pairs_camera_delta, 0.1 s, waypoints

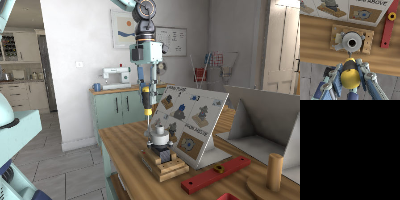R -7 -8 586, 5 98 20, 77 9 -63, 30. Base. Camera 374, -4 -98 -20

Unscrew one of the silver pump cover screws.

position x=-1 y=+1 z=+1 rotation rx=-0.8 ry=-16.8 rz=-3.4 grip=-9 | base forward=+0 left=+0 turn_left=+0.0
